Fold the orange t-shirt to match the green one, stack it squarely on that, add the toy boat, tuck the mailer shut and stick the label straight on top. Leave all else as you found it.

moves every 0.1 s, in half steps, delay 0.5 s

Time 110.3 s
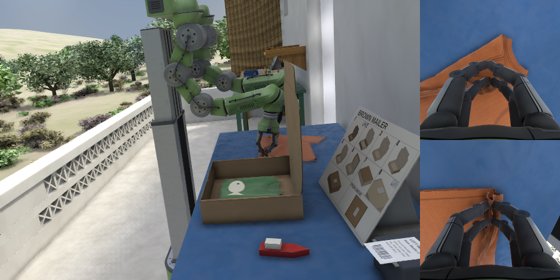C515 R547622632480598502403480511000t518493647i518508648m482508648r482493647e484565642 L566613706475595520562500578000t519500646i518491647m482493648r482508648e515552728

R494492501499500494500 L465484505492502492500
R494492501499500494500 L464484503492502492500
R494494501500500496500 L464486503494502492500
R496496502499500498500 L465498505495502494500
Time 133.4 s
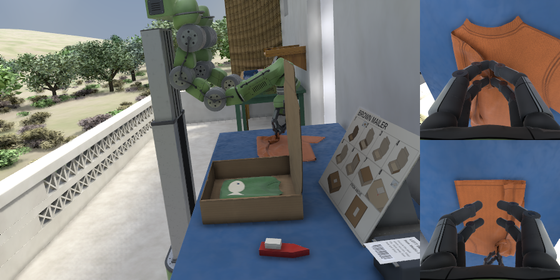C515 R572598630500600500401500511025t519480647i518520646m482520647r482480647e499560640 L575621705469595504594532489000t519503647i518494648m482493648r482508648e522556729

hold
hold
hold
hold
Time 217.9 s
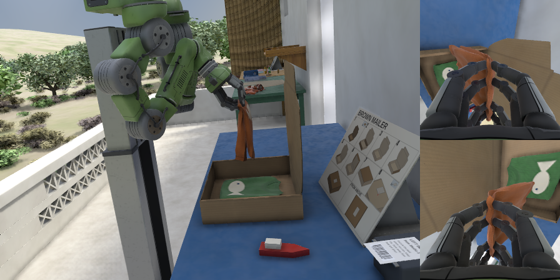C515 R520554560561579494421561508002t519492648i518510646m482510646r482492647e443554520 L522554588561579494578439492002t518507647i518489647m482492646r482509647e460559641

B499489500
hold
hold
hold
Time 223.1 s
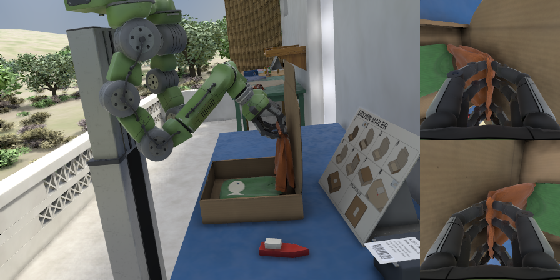C515 R549576536564577493424564508002t519492648i518510646m482510646r482492647e450568512 L552576564564577493576436493002t518507647i518489647m482492646r482509647e462570609

R498500501
hold
hold
hold
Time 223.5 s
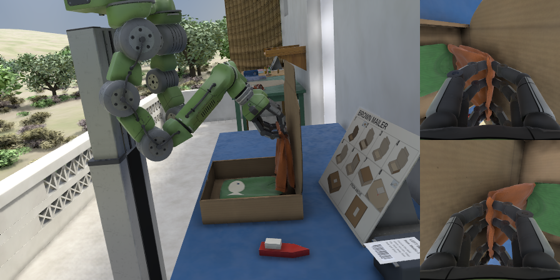C515 R549576536564577493424564508002t519492648i518510646m482510646r482492647e450568512 L552575564564577493576436493002t518507647i518489647m482492646r482509647e462570609

hold
hold
R498504501 L498502501
R496510502 L496510500
R494518501 L494518501
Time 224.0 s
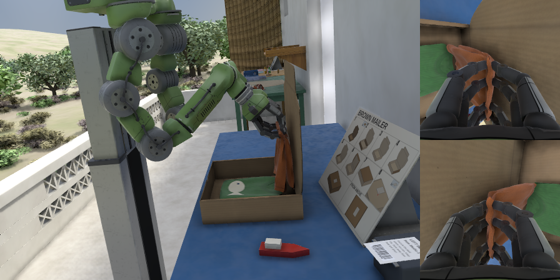C515 R549575536564577493424564508002t519492648i518510646m482510646r482492647e450568512 L552575564564577493576436493002t518507647i518489647m482492646r482509647e462569609

R494522501 L492522501
R492522501 L492524501
R487524501 L487524501
R483524501 L483524501
R478520501 L478520501
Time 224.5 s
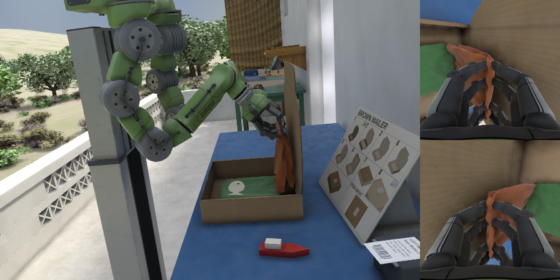C515 R549576536564577493424564508002t519492648i518510646m482510646r482492647e449568512 L552576564564577493576436493002t518507647i518489647m482492646r482509647e461570609

R477514502501500497500 L477514503501500497500
R477510502 L477510503
R477512502499500498500 L475512502499500498500
R475512502498500496500 L474514501499500498500
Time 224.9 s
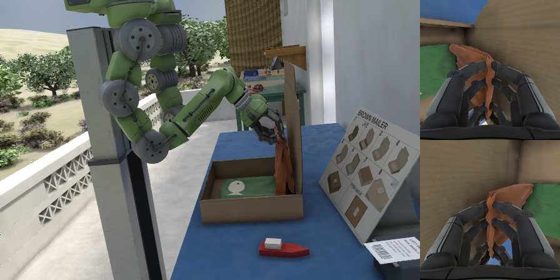C515 R547581536564577493424564508002t519492648i518510646m482510646r482492647e446569511 L550581564564577493576436493002t518507647i518489647m482492646r482509647e459570612

R473516503 L473516503
R471516504501500497500 L471516504499500498500
R470516502 L470516502500500496500
R470518502499500498500 L472516501
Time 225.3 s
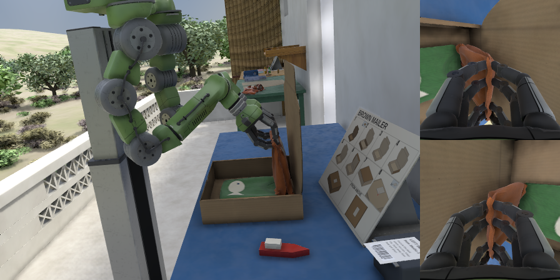C515 R543584537564576493424565508002t519492648i518510646m482510646r482492647e441569508 L546584565565576494575435492002t518507647i518489647m482492646r482509647e455570615

R473518503498500496500 L473518503
R475518502 L475518502499500498500
R477518502501498497500 L475518502
R486510502 L484512503499500498500
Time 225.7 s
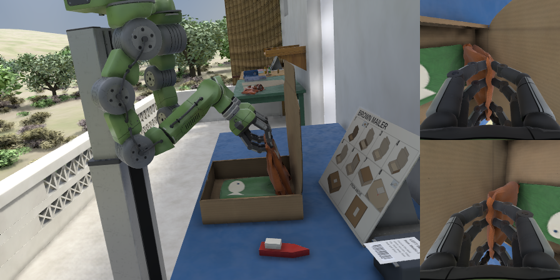C515 R537586537566575493426566508002t519492648i518510646m482510646r482492647e436569503 L540586565566575493575434493002t518507647i518489647m482492646r482509647e450570621

R494506501 L494506501
hold
hold
hold
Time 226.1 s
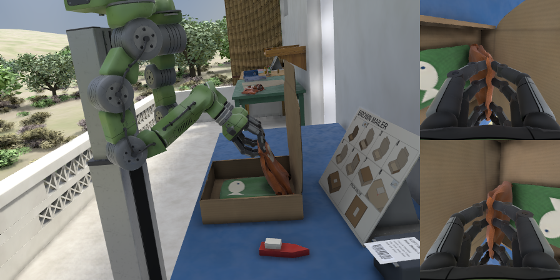C515 R531590538567574493427568507002t519492648i518510646m482510646r482492647e431568498 L534590566567574493573432493002t518507647i518489647m482492646r482509647e447569627

hold
R491502500499500498500 L492502501
R485502500 L486502502499500498500
R483502501498500496500 L481502502
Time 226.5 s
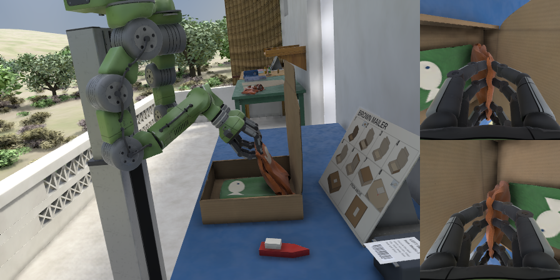C515 R529591538568573494427568507002t519492648i518510646m482510646r482492647e429567496 L532591566568573493573432493002t518507647i518489647m482492646r482509647e446569629

R481500502 L481502502500500496500
R481502502 L481502502
R481504502501500497500 L480504500
R480506500 L480504500499500498500
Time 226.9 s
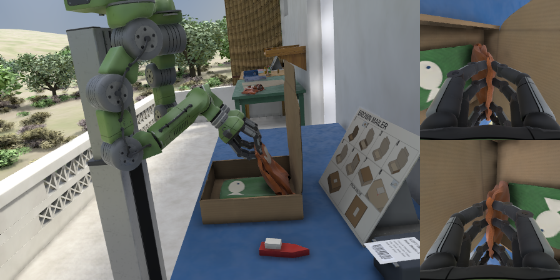C515 R528591538568573493427568507002t519492648i518510646m482510646r482492647e429567496 L531591566568573493573432493002t518507647i518489647m482492646r482509647e446569629

R480504500499500498500 L481504502
R487504501499500498500 L487504501499500498500
hold
L500502500
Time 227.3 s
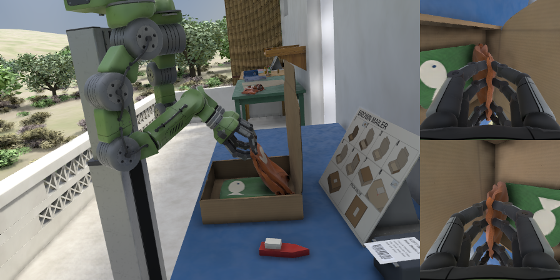C515 R525591538569572493428569507002t519492648i518510646m482510646r482492647e428566492 L527591566570572493571430493002t518507647i518489647m482492646r482509647e446568633

hold
hold
hold
hold
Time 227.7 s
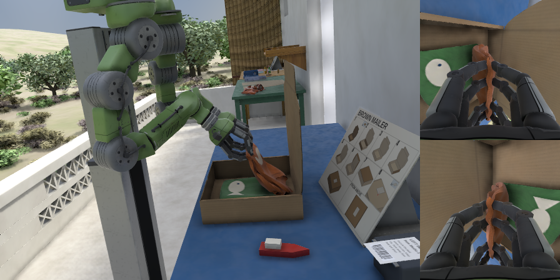C515 R521591539570571493430571507002t519492648i518510646m482510646r482492647e427565488 L524591566570571493570429493002t518507647i518489647m482492646r482509647e446567637

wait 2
R498502501 L498502501
R489502500 L489502500
R479502503 L479502503
R479502503 L479502503
R483502501 L485502500
R487502501 L487504501
R489504500 L487504501
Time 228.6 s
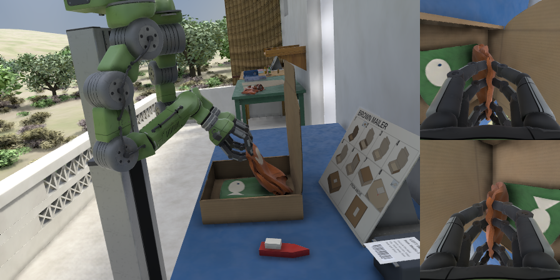C515 R521592539570571493430571507002t519492648i518510646m482510646r482492647e427565488 L524591566570571493570429493002t518507647i518489647m482492646r482509647e446567637

hold
R497502499
hold
hold
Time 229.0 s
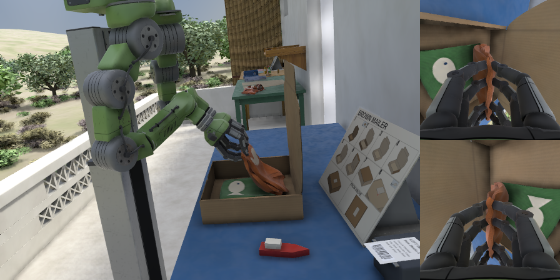C515 R517591539570571493430571507002t519492648i518510646m482510646r482492647e428564484 L520591567570571492570429493002t518507647i518489647m482492646r482509647e447566640

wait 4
R496500502 L496500500
R492498501 L492498501
R489496500 L490496502
R489496500 L489496500
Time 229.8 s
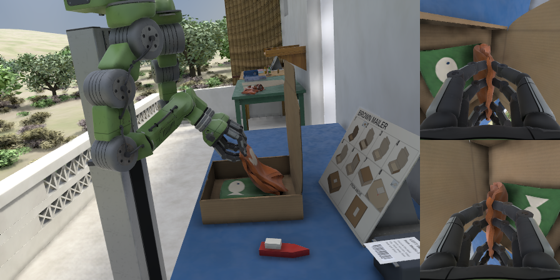C515 R516592539570571493430571507002t519492648i518510646m482510646r482492647e428563483 L519592567570571493570429493002t518507647i518489647m482492646r482509647e448565641

R490496502 L489496500
R492496501 L492496501
hold
L498502501
hold
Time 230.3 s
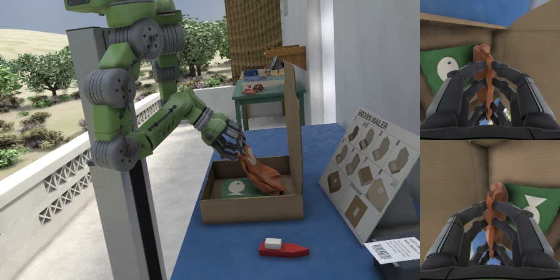C515 R515591539570571493430571507002t519492648i518510646m482510646r482492647e429563481 L518591567570571493570429493002t518507647i518489647m482492646r482509647e449565642

hold
hold
R498502501
hold
